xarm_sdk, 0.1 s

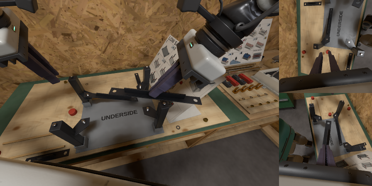R 357 -1 276, 0 50 -87, 100 0 0, 3. L 366 339 285, 23 7 -97, -79 -57 -22, 22. Base. Head 9 49. Camera 148 12 506, 65 10 -75, 15 -99 0
right.set_servo_cartesian([357.3, -1.1, 276.2, -180.0, -30.0, 90.0])
right.set_gripper_position(23)
left.set_servo_cartesian([366.3, 339.2, 285.1, -167.0, -4.2, -55.5])
left.set_gripper_position(149)
base.move(0.0, 0.0, 0.0)
head.move(8.9, 48.9)

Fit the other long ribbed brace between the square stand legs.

right.set_servo_cartesian([357.0, -1.2, 277.2, -180.0, -30.0, 89.9])
right.set_gripper_position(0)
left.set_servo_cartesian([365.9, 339.5, 285.2, -166.9, -4.3, -55.5])
base.move(0.0, 0.0, 6.2)
